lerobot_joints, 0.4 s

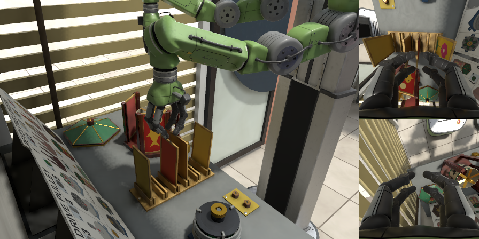R joints 30 -26 94 48 111 158 -2, 417 -388 288, 0 1 -100, 11 99 0, 15, tips 18 -16 147, 18 16 147, -18 16 147, -18 -15 147. L joints -13 13 47 46 128 138 -30, 572 85 206, -2 0 -100, 99 17 -2, 14, tips 18 15 147, 18 -15 147, -18 -15 147, -18 16 147. Torso joints 832. Base. Camera 841 677 610, -40 -77 -50, -89 46 1
{"right_j1.pos": 29.6, "right_j2.pos": -25.9, "right_j3.pos": 93.9, "right_j4.pos": 48.2, "right_j5.pos": 111.3, "right_j6.pos": 158.1, "right_j7.pos": -2.1, "right_grip.pos": 12, "right_thumb_x.pos": 18.0, "right_thumb_y.pos": -15.6, "right_thumb_z.pos": 146.9, "right_index_x.pos": 18.4, "right_index_y.pos": 15.6, "right_index_z.pos": 146.6, "right_middle_x.pos": -18.4, "right_middle_y.pos": 16.0, "right_middle_z.pos": 146.7, "right_ring_x.pos": -18.4, "right_ring_y.pos": -15.2, "right_ring_z.pos": 147.0, "left_j1.pos": -12.7, "left_j2.pos": 13.3, "left_j3.pos": 47.3, "left_j4.pos": 46.5, "left_j5.pos": 128.0, "left_j6.pos": 137.7, "left_j7.pos": -29.7, "left_grip.pos": 11, "left_thumb_x.pos": 18.2, "left_thumb_y.pos": 15.0, "left_thumb_z.pos": 146.7, "left_index_x.pos": 18.4, "left_index_y.pos": -15.3, "left_index_z.pos": 146.6, "left_middle_x.pos": -18.4, "left_middle_y.pos": -15.4, "left_middle_z.pos": 146.5, "left_ring_x.pos": -18.4, "left_ring_y.pos": 15.7, "left_ring_z.pos": 146.8, "t1.pos": 832.3, "forward.pos": 0.0, "left.pos": 0.0, "turn_left.pos": 0.0}

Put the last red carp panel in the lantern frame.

{"right_j1.pos": 29.6, "right_j2.pos": -25.9, "right_j3.pos": 93.9, "right_j4.pos": 48.2, "right_j5.pos": 111.3, "right_j6.pos": 158.1, "right_j7.pos": -2.1, "right_grip.pos": 12, "right_thumb_x.pos": 18.0, "right_thumb_y.pos": -15.5, "right_thumb_z.pos": 147.0, "right_index_x.pos": 18.4, "right_index_y.pos": 15.1, "right_index_z.pos": 147.1, "right_middle_x.pos": -18.4, "right_middle_y.pos": 16.8, "right_middle_z.pos": 146.1, "right_ring_x.pos": -18.4, "right_ring_y.pos": -15.1, "right_ring_z.pos": 147.1, "left_j1.pos": -12.7, "left_j2.pos": 12.6, "left_j3.pos": 46.8, "left_j4.pos": 47.5, "left_j5.pos": 128.5, "left_j6.pos": 136.8, "left_j7.pos": -28.4, "left_grip.pos": 11, "left_thumb_x.pos": 18.2, "left_thumb_y.pos": 15.7, "left_thumb_z.pos": 146.2, "left_index_x.pos": 18.4, "left_index_y.pos": -15.5, "left_index_z.pos": 145.9, "left_middle_x.pos": -18.4, "left_middle_y.pos": -16.0, "left_middle_z.pos": 146.6, "left_ring_x.pos": -18.4, "left_ring_y.pos": 15.8, "left_ring_z.pos": 146.7, "t1.pos": 832.3, "forward.pos": 0.0, "left.pos": -0.2, "turn_left.pos": 0.0}
